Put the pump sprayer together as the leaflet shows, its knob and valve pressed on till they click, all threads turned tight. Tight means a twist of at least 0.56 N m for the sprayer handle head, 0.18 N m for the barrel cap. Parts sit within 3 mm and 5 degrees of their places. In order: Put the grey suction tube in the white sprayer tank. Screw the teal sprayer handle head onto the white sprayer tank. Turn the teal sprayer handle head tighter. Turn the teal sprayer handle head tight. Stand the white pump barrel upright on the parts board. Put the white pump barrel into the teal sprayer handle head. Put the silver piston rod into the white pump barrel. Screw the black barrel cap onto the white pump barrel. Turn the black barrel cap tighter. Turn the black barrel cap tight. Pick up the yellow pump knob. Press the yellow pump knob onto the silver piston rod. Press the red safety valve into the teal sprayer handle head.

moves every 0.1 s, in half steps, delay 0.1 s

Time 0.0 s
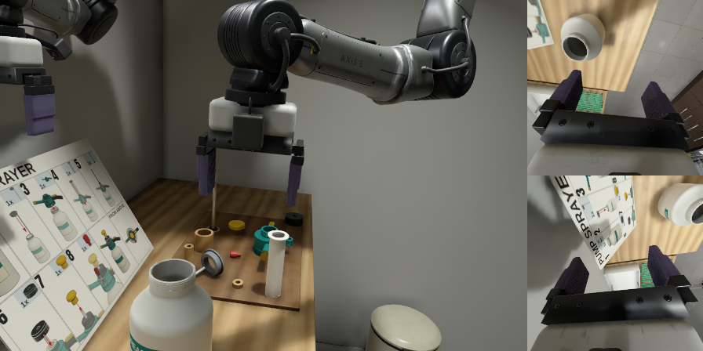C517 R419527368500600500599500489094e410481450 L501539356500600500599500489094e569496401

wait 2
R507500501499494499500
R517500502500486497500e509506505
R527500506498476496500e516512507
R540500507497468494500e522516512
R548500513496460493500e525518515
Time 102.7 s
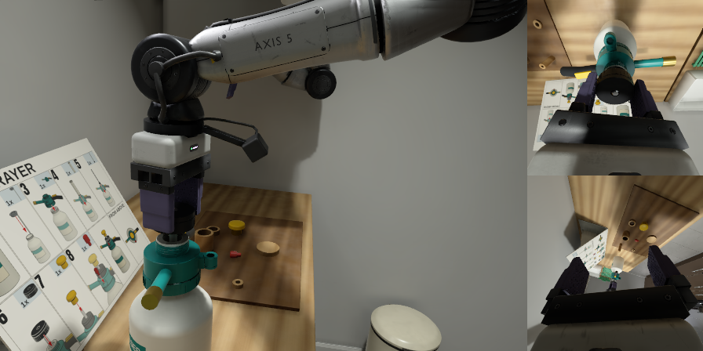C517 R466522527484591461591528529094e548509561 L477551357500600500467500406053e553476351

L500526500
L500522500
L500518500
L500512500
hold
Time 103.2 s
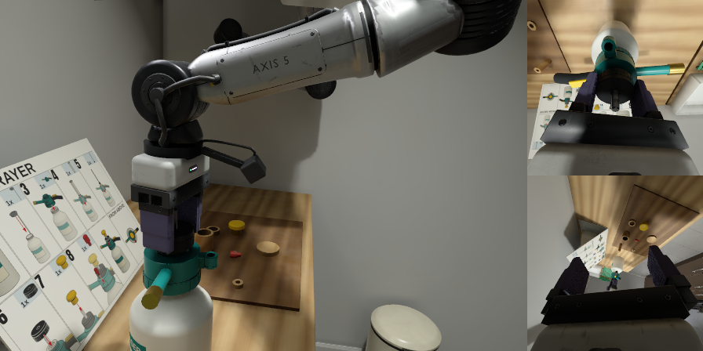C517 R466522527484591461591528529094e548509561 L477556357500600500467500406053e552478352

hold
L503512503
L504514504500506500500
L504514504500536500500
L504514504500568500500
L504514504500592500500e472462463
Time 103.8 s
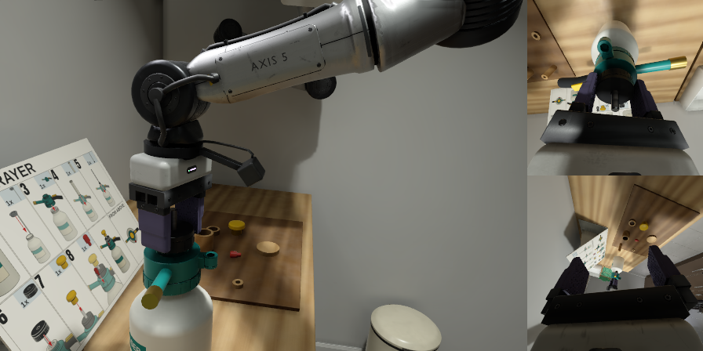C517 R466522527484591460591528529094e548509561 L477556357500600500451499413053e551476350

L504514504499604499500e466460463
L504514504499608499500e461458463
L504514504501608499500e459460467
L504514504501608499500e461466474
L506514503501608499500e463470479
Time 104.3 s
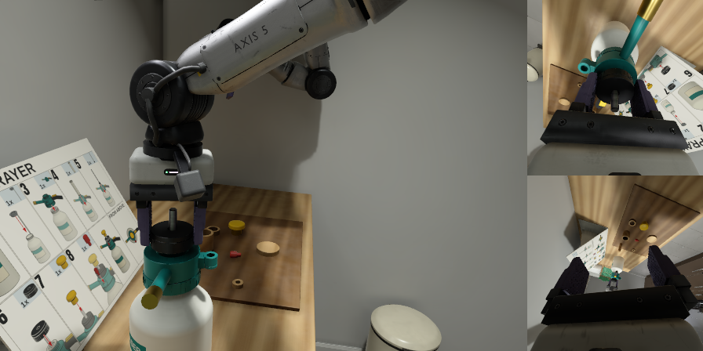C517 R466522527484591460591528529094e548509561 L477556357500600500401500490053e542464340

L506514503500608500500e464476483
L506514503499610499500e468480487
L506514503499608499500e473486491
L506514503500608497500e476490494
L506514503500600497500
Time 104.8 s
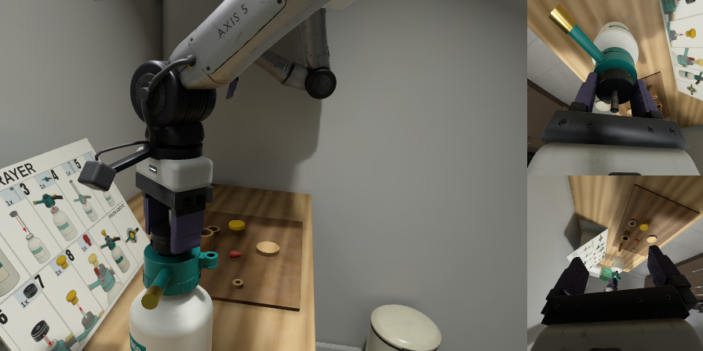C517 R466522527484591461591528529094e548509561 L477556357499600500445500584053e531454334

L506512503499586499500
L504506501499552499500
L503502500500520497510
L503500500
hold
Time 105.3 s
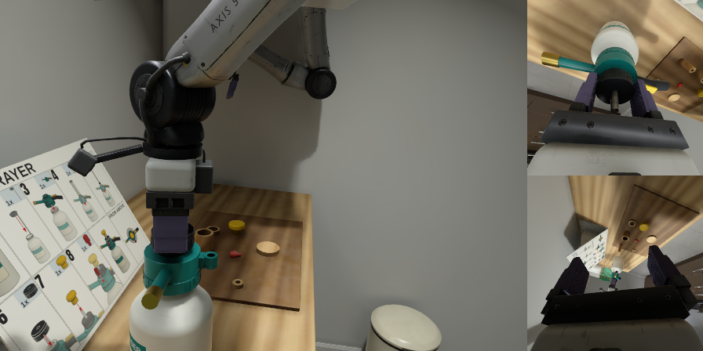C517 R466522527484591461591528529094e548509561 L477557357500600500483500599053e529452333

hold
hold
hold
L500500500500494500500
L500500500500464500500
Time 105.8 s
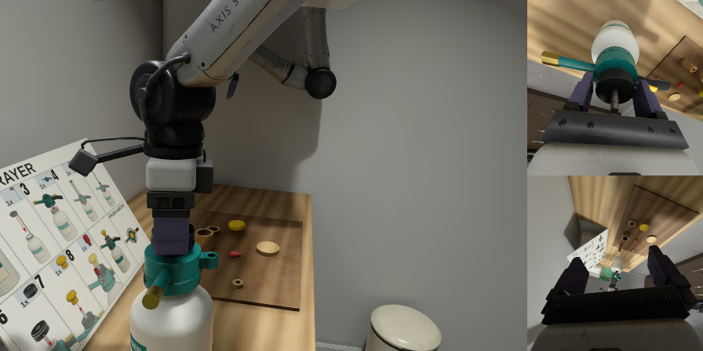C517 R466522527484591461591528529094e548509561 L478556357500600500482500598063e529452333

L500500500500432500500
L500500500500410500500e520518508
L500500500499398501500
L500502500499394501500
L500500500500394500500
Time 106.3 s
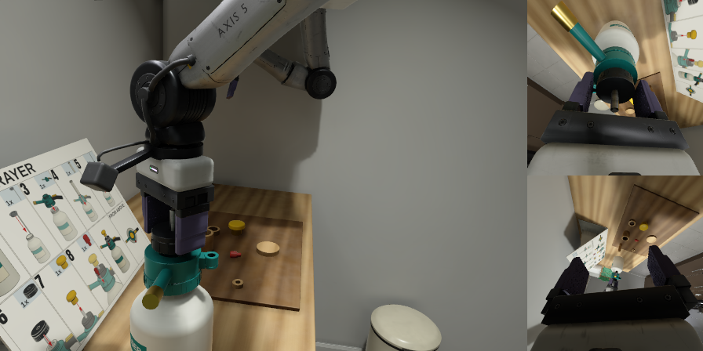C517 R466522527484591461591528529094e548509561 L477556357500600500416500554063e534456335

L500500500500394500500e532528516
L500500500500392500500
L501502501500392500500
L500502500500394500500e541544530
L500500500500394500500
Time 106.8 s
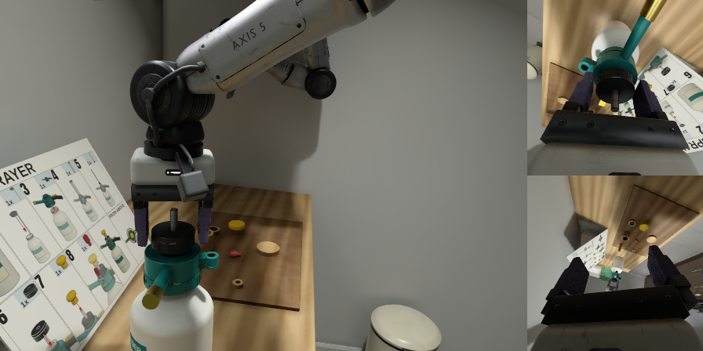C517 R466522527484591461591528529094e548509561 L477556357500600500409500459063e543465340

L500500500500394500500
L499500499499394501500
L500502500500394500500e537558554
L501502501500394500500
L500502500500394500500
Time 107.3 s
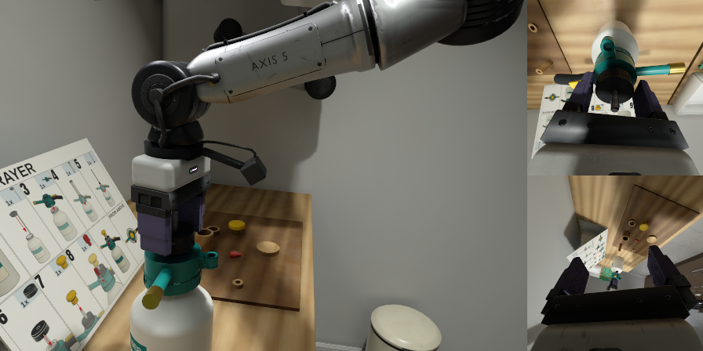C517 R466522527484591461591528529094e548509561 L478556357500600500475500403063e551475350

L499500499499394499500
L500500500499394499500
L499500501499394501500
L500502500499394501500
L500500500500394500500
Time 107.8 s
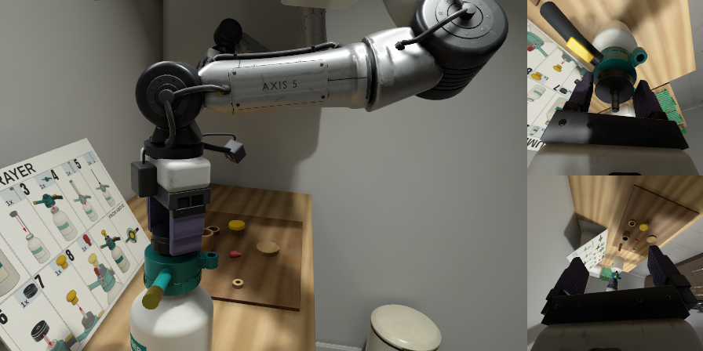C517 R466522527484591461591528529094e548509561 L478556357500600500567500426063e556491367

L500500500500394500500
L499500501500394500500
L499502501500394500500
L500502500500394500500
L500500500497394500500
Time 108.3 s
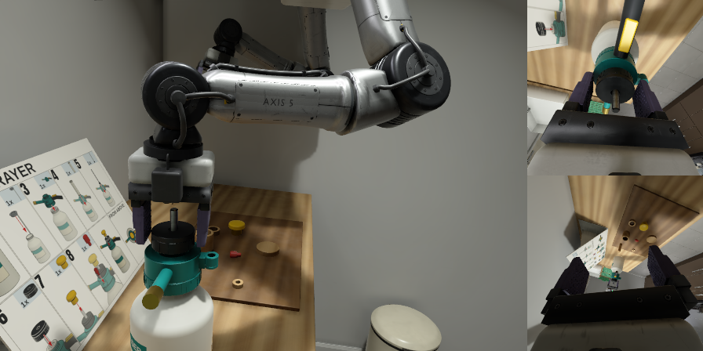C517 R466522527484591461591528529094e548509561 L477556357500600500597500526063e551506392

L500500500497404500500
L500500500500418500500
L500500500500450500500
hold
L500500500499498499500
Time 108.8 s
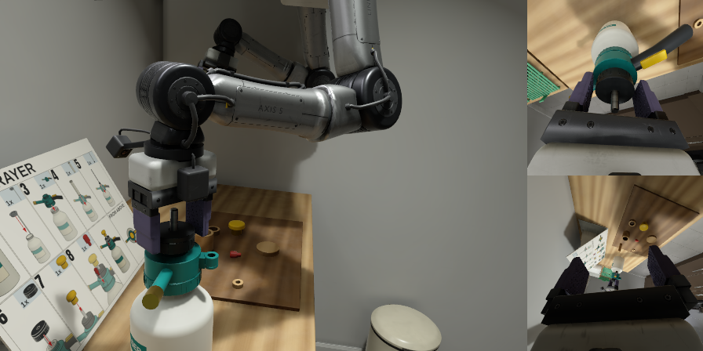C517 R466522527484591461591528529094e548509561 L477556357500600500566500576063e544512405

L500500500500500500477
hold
hold
hold
hold
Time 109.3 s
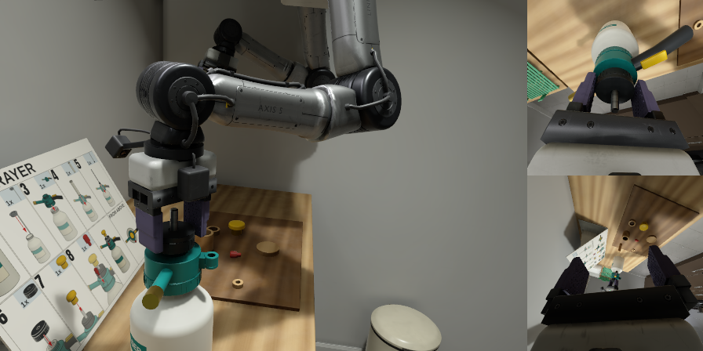C517 R466522527484591461591528529094e548509561 L477556357500600500565500576053e544512405

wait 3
L501508501
L503512503500506500500
L503514503500536500500
L503514503499570499500
L503514503500592500500e543470431
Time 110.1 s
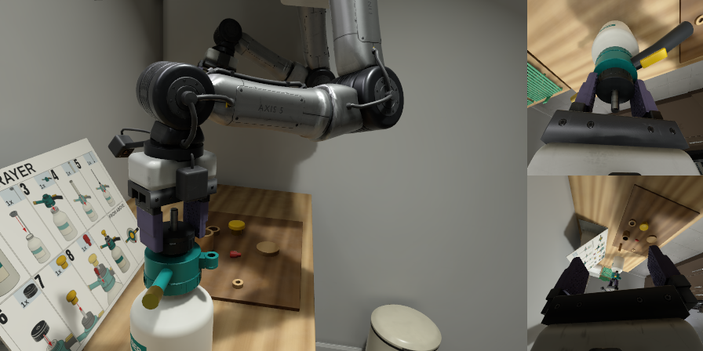C517 R466522527484591461591528529094e548509561 L477556357500600500578500563053e547510400

L503514503500602500500
L503514503500608500500
L503514503500608500500
L503514503500608500500
L504514504500608500500
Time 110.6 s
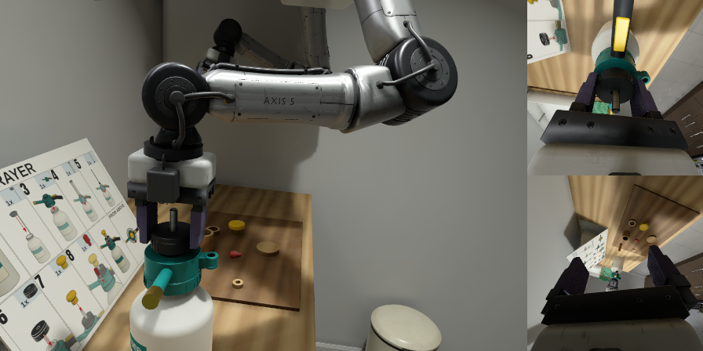C517 R466522527484591460591528529094e548509561 L477557357500600500596500473053e556499379

L504514504499608499500
L504514504499608499500
L506514503500608497500
L506514503500608497500
L506514503499608499500
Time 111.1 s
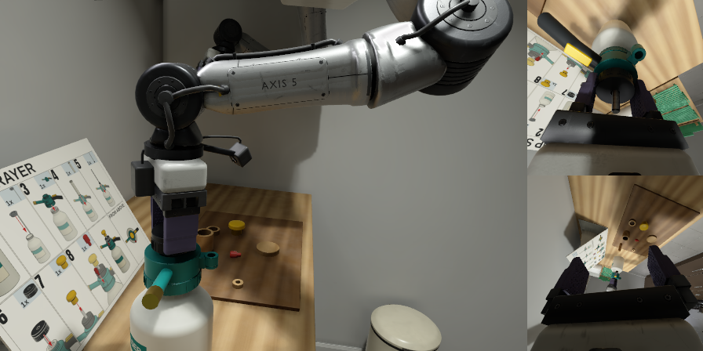C517 R466522527484591460591528529094e548509561 L477557357499600500531500405053e555484359

L506514503499608499500
L504514501499608499500
L504514501499608499500
L504514501499608499500
L504514501499608499500
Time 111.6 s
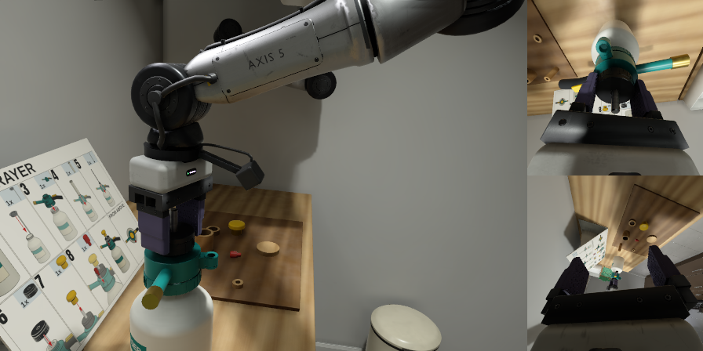C517 R466522527484591461591528529094e548509561 L477557358500600500437500422053e546469344

L504514501499608499500e462464470
L504514501497608500500e465470476
L504514501499608501500e465472478
L504514501500608500500e466478484
L504514501500608500500
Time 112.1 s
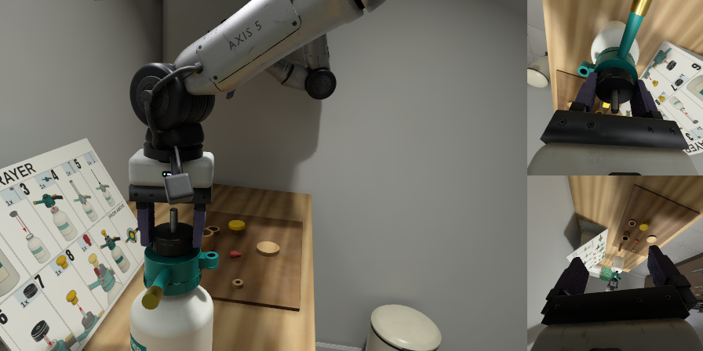C517 R466522527484591461591528529094e548509561 L477557357500600500400500510053e536458336

L504514501500608500500
L504514501500608500500
L503514503500608500500
L503514503500600500500
L503514503500586500500
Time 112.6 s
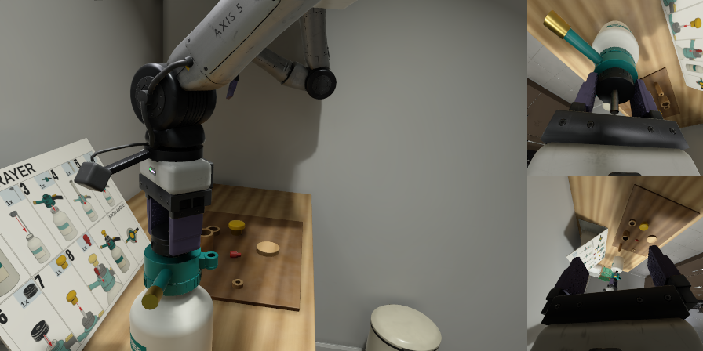C517 R466522527484591461591528529094e548509561 L477557357500600500453500588053e529452333

L501508501500552500500
L500502500500520500510
L500500500
hold
hold
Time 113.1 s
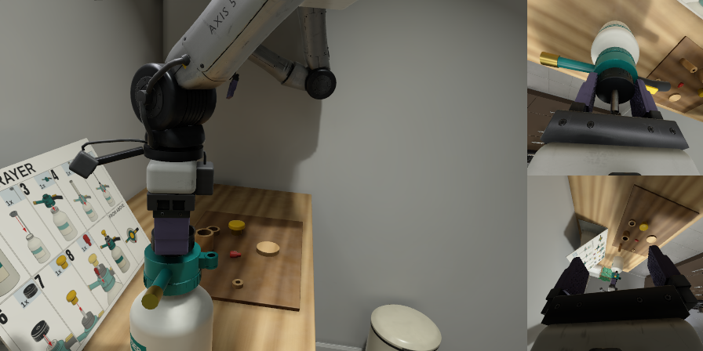C517 R466522527484591461591528529094e548509561 L478557357500600500483500599053e528451332

hold
hold
L500500500500494500500
L500500500500464500500
L500500500500432500500e517512505
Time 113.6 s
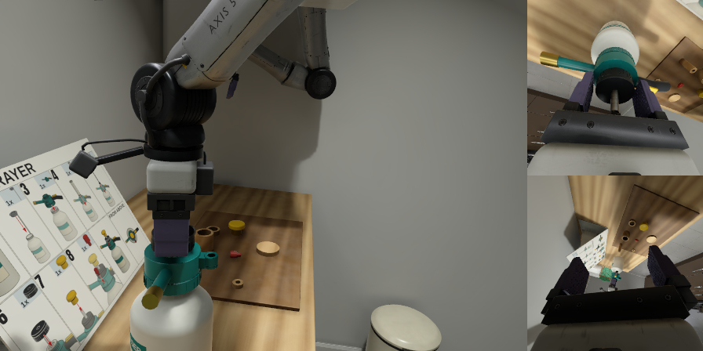C517 R466522527484591461591528529094e548509561 L477557357500600500478500598063e528451333

L500502500500410500500
L500502500500398500500
L500500500500394500500
L500500500500394500500
L500500500500392500500e532528516
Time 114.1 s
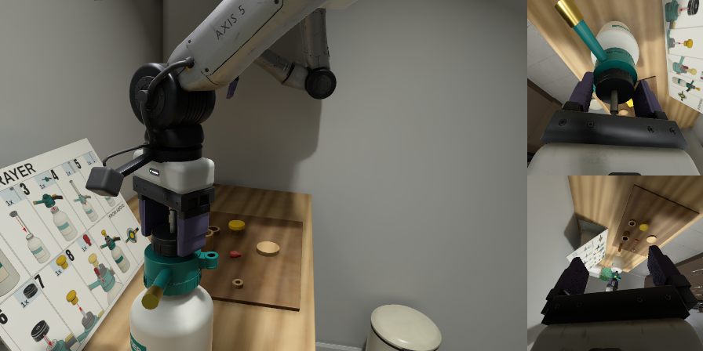C517 R466522527484591461591528529094e548509561 L477557357500600500416500554063e532455334

L500502500500394500500
L503502500500394500500
L500500500500392500500
L500500500500394500500e541544530
L500502500500394500500
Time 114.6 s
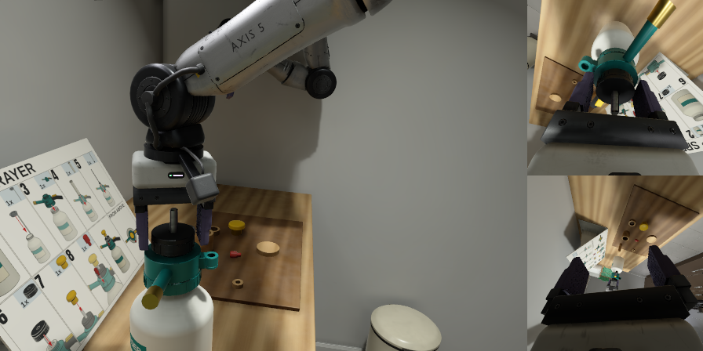C517 R466522527484591461591528529094e548509561 L477557357500600500414500450063e543465341

L501502501500394500500
L497500500497394500500
L500500500499394499500
L500500500500394500500e533558558
L500500500499394501500
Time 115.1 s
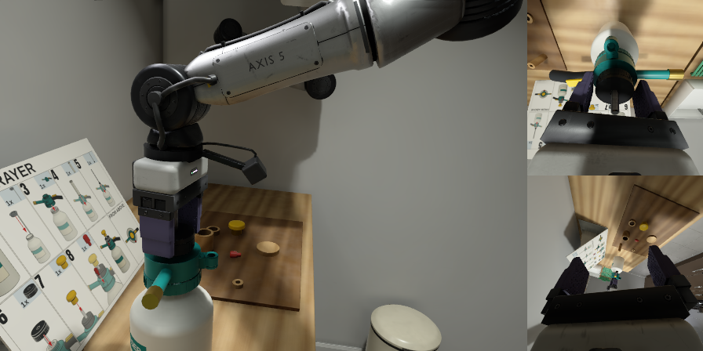C517 R466522527484591461591528529094e548509561 L478557357500600500494500400063e553479353

L499502501499394501500
L499502501500394500500
L500502500500394500500
L500500500500394500500
L500500500500394500500
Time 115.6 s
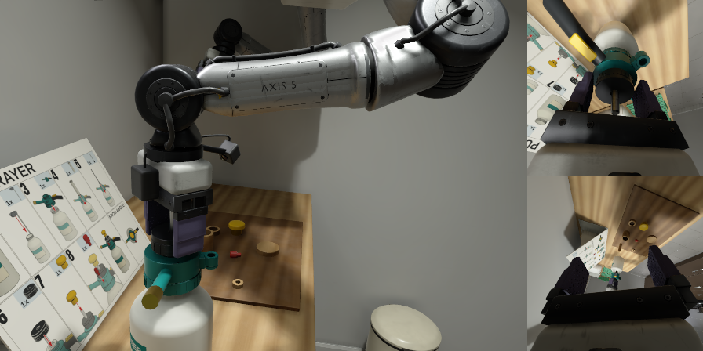C517 R466522527484591461591528529094e548509561 L477557357500600500580500440063e556494372

L500500500500394500500
L500500500499394501500
L500500500497394500500
L499502501499396499500
L499502501500402500500
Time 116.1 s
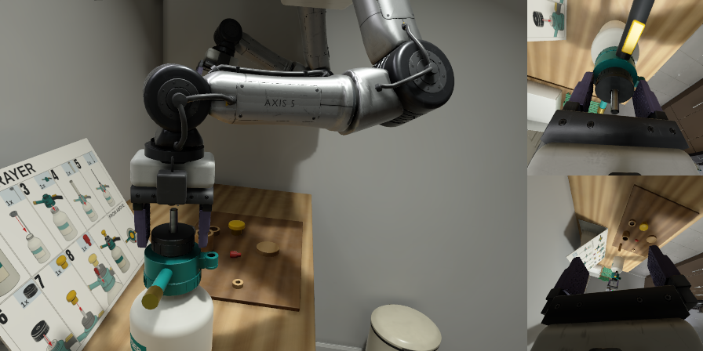C517 R466522527484591461591528529094e548509561 L478557357500600500594500535063e551507393

L500500500500416500500
L500500500500450500500
hold
hold
L501500499499500499477
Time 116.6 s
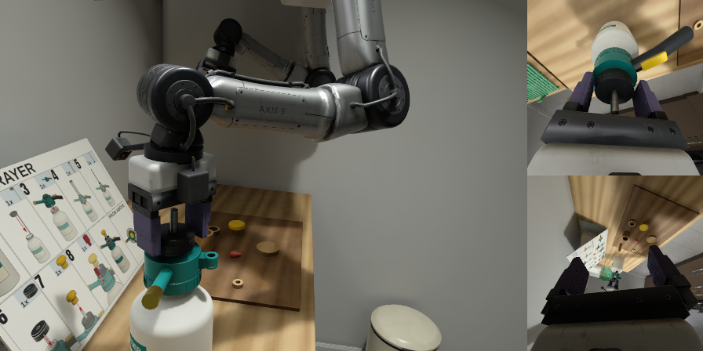C517 R466522527484591461591528529094e548509561 L477557357500600500566500575063e546511402

hold
hold
hold
hold
hold
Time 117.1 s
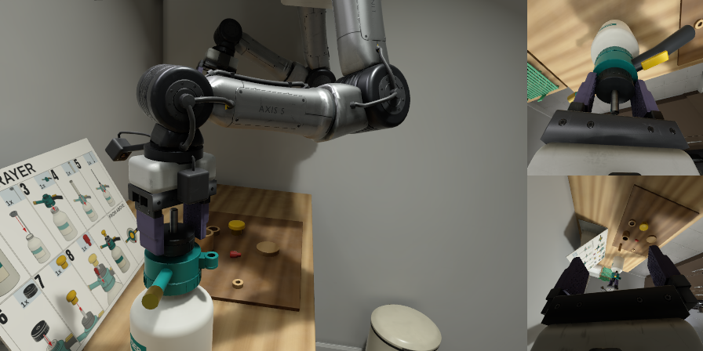C517 R466522527484591461591528529094e548509561 L478557357500600500566500576053e546511402

hold
hold
L501506501e506496497
L503512503500506500500
L503514503500536500500
L502514504500572500500
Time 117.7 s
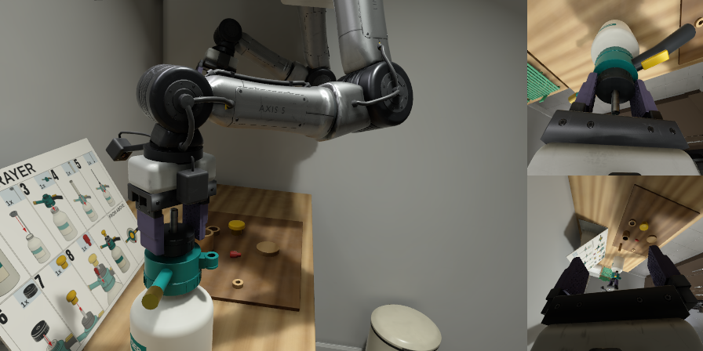C517 R466522527484591461591528529094e548509561 L478557357500600500569500573052e547510401

L503514503500596500500
L503514503500606500500
L504514504500610500500e531456417
L504514504500610500500e524450416
L504514504500612500500
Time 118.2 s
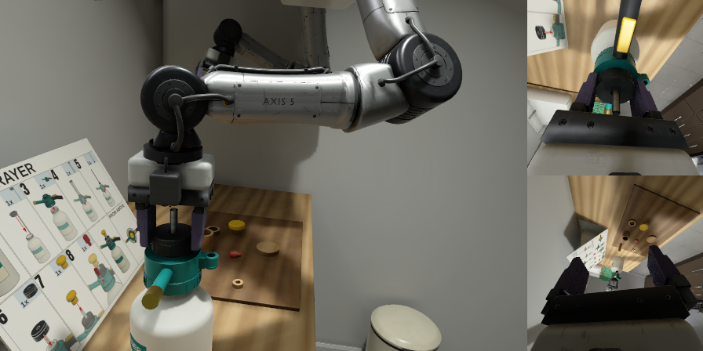C517 R466522527484591460591528529094e548509561 L477557357500600499600500490052e554502383

L504514504500612500500
L504514504501612499500
L504514504501610499500
L504514504500610500500
L506514503499612499500
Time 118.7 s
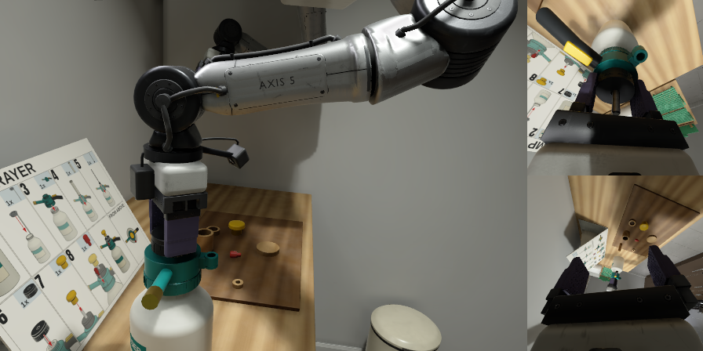C517 R466522527484591460591528529094e548509561 L477558357499600500535500406052e555484359

L506514503500612497500
L506514503500610497500
L506514503499612499500
L506514503499612499500
L506514503499612499500
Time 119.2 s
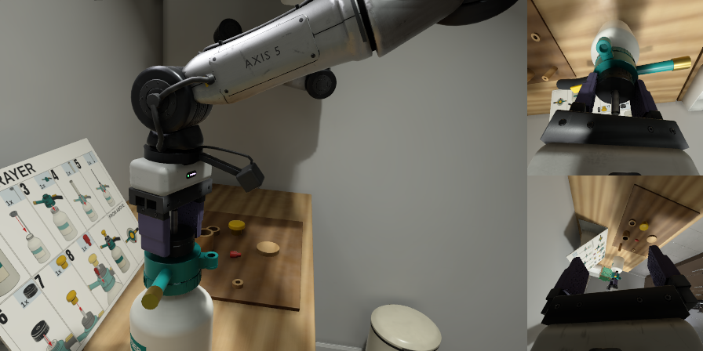C517 R466522527484591460591528529094e548509561 L477558358499600500438500422052e546469343

L506514500499610499500e462466470
L506514500499610499500e464472477
L504514501497610500500e465474481
L504514501497604500500e468480487
L504514501499590499500e476488491
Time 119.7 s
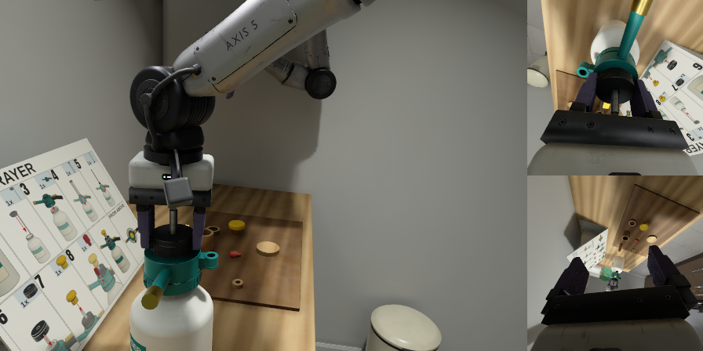C517 R466522527484591461591528529094e548509561 L477558358500600500400500509052e536458336

L504514501499570499500
L504516501499552499500
L504516501499542499500
L504518501500540500500
L504518501499540499500
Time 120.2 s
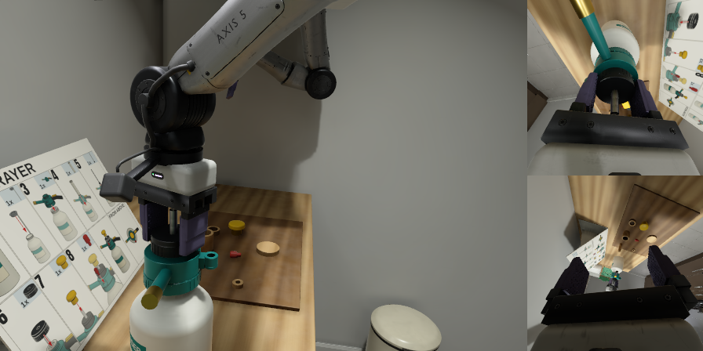C517 R466522527484591461591528529094e548509561 L477558358500600500417500555052e532455334

L504518501497540500500
L506518503499540499500
L507518504499536499500
L509518503499524499500
hold
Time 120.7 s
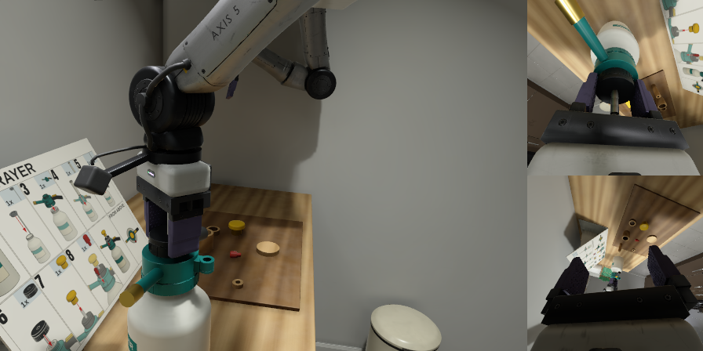C517 R466522527484591461591528529094e548509561 L477558357499600500436500577052e530454333

hold
L509518503499510499500
L509518503499518499500
hold
hold
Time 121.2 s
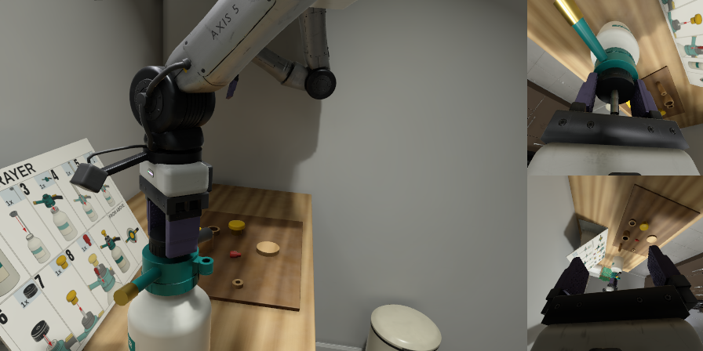C517 R466522527484591460591528529094e548509561 L477558357499600500442500582052e529453333

hold
L506510503
L503504503
L503502503499500499500
L501502501500500500516
hold
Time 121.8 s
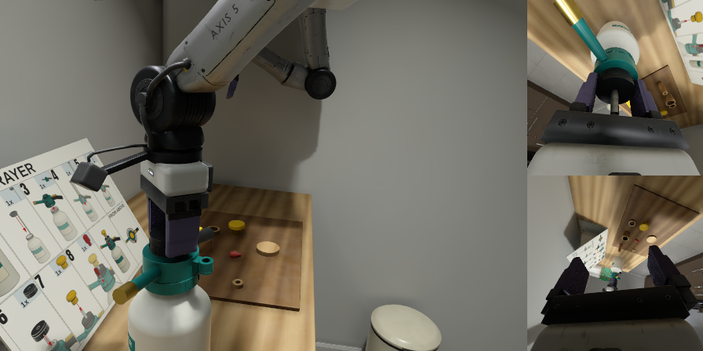C517 R466522527484591461591528529094e548509561 L477558358499600499442500582052e529453333

hold
hold
hold
hold
hold
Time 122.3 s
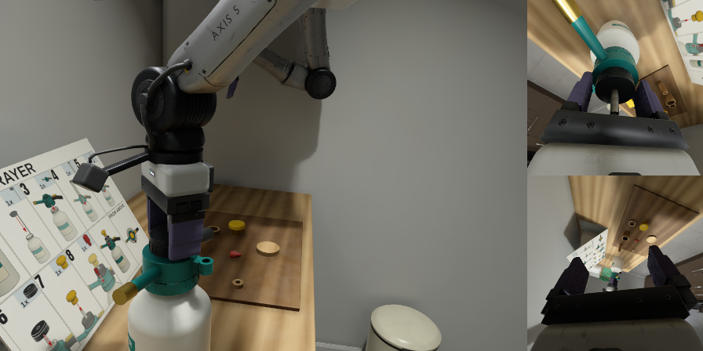C517 R466522527484591461591528529094e548509561 L477558358499600500443500582068e529453333

hold
L500488500
L500472500
L501450499
L500436503500498500490
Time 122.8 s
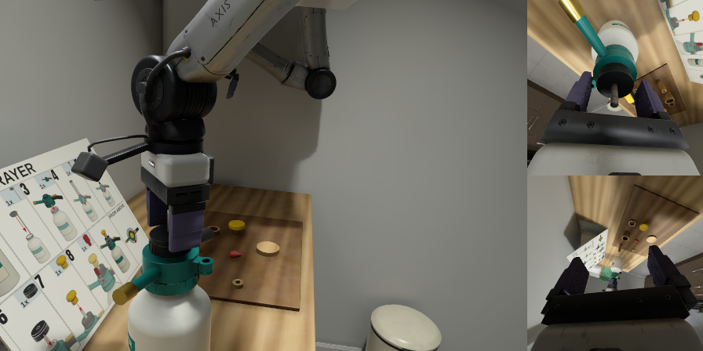C517 R466522527484591461591528529094e548509561 L477554358499600499443500582068e528450332

L499448513500496500500
L498472531501492499500
L500502558501484499500
L498522581500476500500e531588526
L502534598500472500500
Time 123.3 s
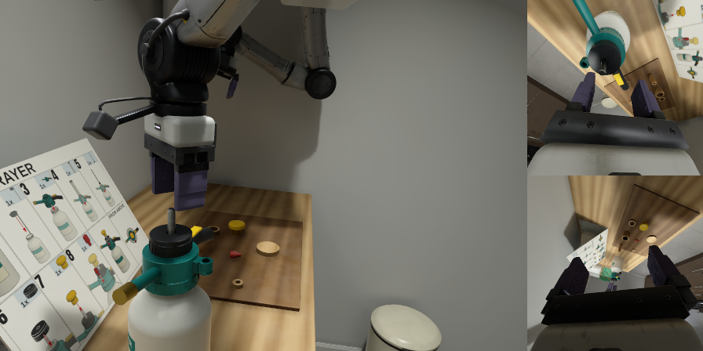C517 R466522527484591461591528529094e548509561 L477546366500600500436500576058e526443330

L503538602500470500500
L503536602500470500500
L506536602500470500500
L510536603500472500500
L513536603500472500500e522594576
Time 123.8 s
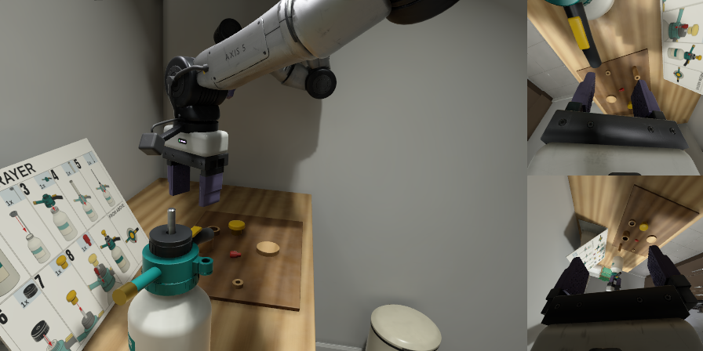C517 R466522527484591461591528529094e548509561 L479557396500600499416500554058e535477347

L514536601500470500500e525588581
L520536601501470499500e525580584
L521536600500470500500
L521536600500470500500
L522536603500472500500
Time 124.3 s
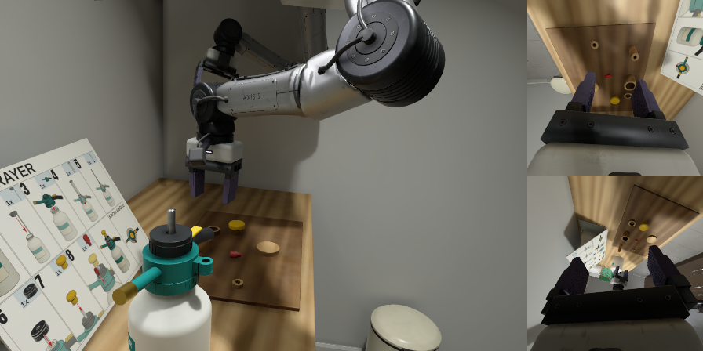C517 R466522527484591461591528529094e548509561 L484566423500600500404500528058e541498370

L520536601500472500500
L519536600500470500500
L519536600500470500500
L517534601500472500500e519530603
L514534601501472501500
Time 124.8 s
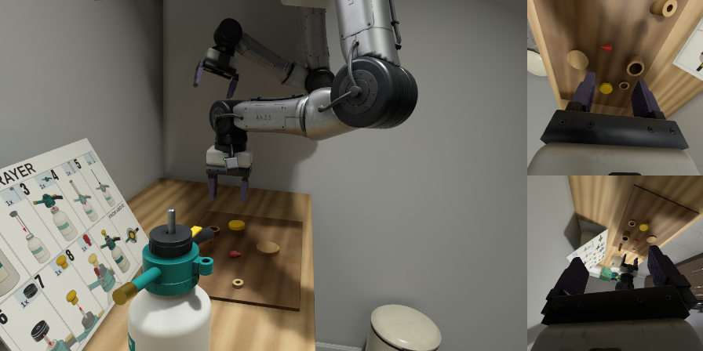C517 R466522527484591461591528529094e548509561 L489576450501600500400501501058e546509396

L513536603501470501500
L511538599500472500500
L510546583500476500500
L509552563500482500500
L505546535500490500500
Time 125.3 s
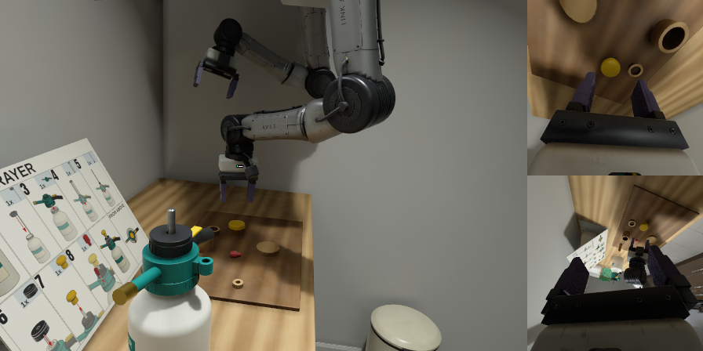C517 R466522527484591461591528529094e548509561 L492588474501600500402501478058e546513420

L502532516500496500500
L499518501
hold
hold
hold
